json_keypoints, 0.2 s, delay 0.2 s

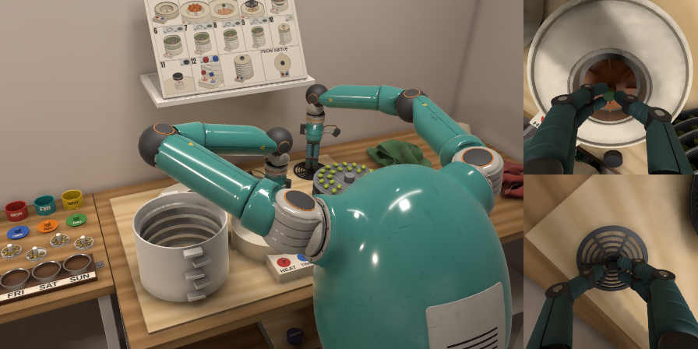R 626 -128 43, -2 2 -100, -86 51 3, 19, tips 0 -18 145, 12 17 146, -12 17 146. L 348 142 74, 2 3 -100, 70 -71 -1, 8, tips 0 13 145, 12 -12 146, -12 -13 146. Base. Camera -628 604 874, 78 -34 -52, -39 -92 1
{"right": {"points": [627.9, -130.2, 162.7, 642.2, -137.7, 42.3, 609.0, -118.2, 43.2], "thumb": [0.0, -18.3, 145.3], "index": [11.5, 17.3, 146.3], "middle": [-11.5, 17.3, 146.3]}, "left": {"points": [345.9, 138.6, 194.3, 357.8, 132.1, 74.2, 337.9, 152.4, 74.5], "thumb": [0.0, 13.0, 144.9], "index": [11.5, -12.1, 146.2], "middle": [-11.5, -12.8, 146.3]}, "base": [0.0, 0.0, 0.000]}

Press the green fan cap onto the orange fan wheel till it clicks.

{"right": {"points": [627.7, -130.2, 151.2, 642.1, -137.6, 30.7, 608.9, -118.1, 31.7], "thumb": [0.0, -18.3, 145.4], "index": [11.5, 17.4, 146.3], "middle": [-11.5, 17.4, 146.3]}, "left": {"points": [345.0, 137.3, 182.2, 355.0, 134.2, 62.2, 341.0, 148.6, 62.3], "thumb": [0.0, 7.3, 142.6], "index": [11.5, -7.2, 144.3], "middle": [-11.5, -8.4, 144.6]}, "base": [-0.1, 0.0, 0.000]}
